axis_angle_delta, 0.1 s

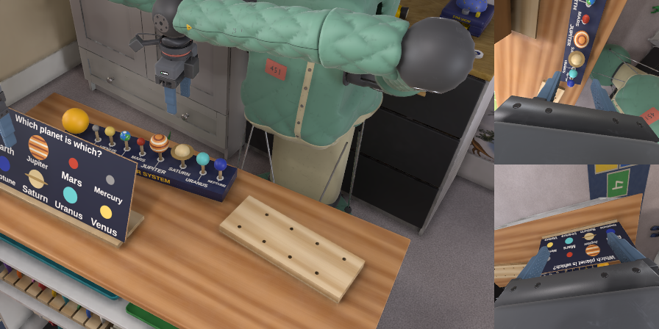R 815 -349 305, 0 0 -100, 0 -100 0, 110. L 485 -141 241, 0 0 -100, -99 -13 0, 57. Camera 1276 412 985, -65 -30 -70, -47 88 5

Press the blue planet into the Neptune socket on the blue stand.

right position: 0.0 -0.1 0.0; rotation: 0.91 0.27 -0.31 0.1
left position: 0.0 -0.1 0.0
